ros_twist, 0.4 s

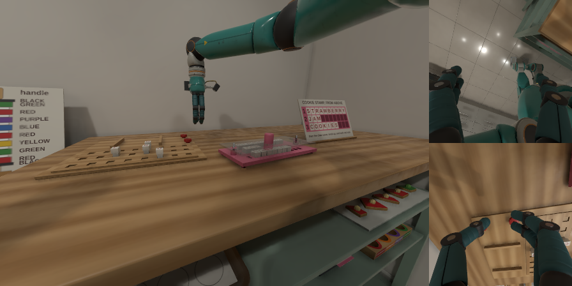R 597 -420 91, 2 1 -100, -83 55 -1, 35, tips 0 -27 145, 12 26 146, -12 26 147. L 289 332 258, 0 0 -100, 0 -100 0, 126, tips 0 75 145, 12 -74 147, -12 -74 147. Base. Head -46 14. Camera 163 -67 135, 68 -70 -24, -72 -70 0

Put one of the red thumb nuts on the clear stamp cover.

right_twist: {linear: {x: 0.148, y: 0.029, z: -0.022}, angular: {x: 0.00, y: 0.01, z: -0.14}}
right_gripper: {position: 0.035}
right_thumb: {thumb_x: 0.000, thumb_y: 0.000, thumb_z: 0.000}
right_index: {index_x: 0.000, index_y: 0.000, index_z: 0.000}
right_middle: {middle_x: 0.000, middle_y: 0.000, middle_z: 0.000}
left_twist: {linear: {x: 0.000, y: 0.000, z: 0.000}, angular: {x: 0.00, y: 0.00, z: 0.00}}
left_gripper: {position: 0.126}
left_thumb: {thumb_x: 0.000, thumb_y: 0.000, thumb_z: 0.000}
left_index: {index_x: 0.000, index_y: 0.000, index_z: 0.000}
left_middle: {middle_x: 0.000, middle_y: 0.000, middle_z: 0.000}
cmd_vel: {linear: {x: 0.000, y: 0.000}, angular: {z: 0.000}}
head: {pan: 0.00, tilt: 0.00}
